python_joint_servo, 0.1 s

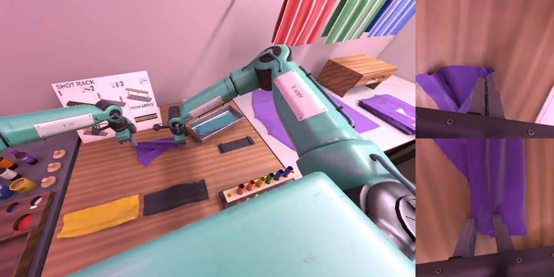R joints 98 18 -123 95 -94 54 -8, 597 -42 837, 14 6 -99, 99 -6 14, 25. L joints 94 32 -114 86 -82 66 -41, 651 170 867, 0 -7 -100, 100 -5 0, 2. Torso joints 631. Base. Camera 128 -26 1417, 60 -22 -77, -35 -94 0
right.servo_j([1.704, 0.311, -2.139, 1.662, -1.633, 0.943, -0.139])
right.gripper.move(0.025)
left.servo_j([1.643, 0.555, -1.983, 1.499, -1.435, 1.146, -0.722])
left.gripper.move(0.002)
torso.move(0.631)
base.move(0.000, 0.000, 0.000)

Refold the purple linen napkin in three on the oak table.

right.servo_j([1.707, 0.306, -2.147, 1.671, -1.657, 0.940, -0.116])
left.gripper.move(0.003)
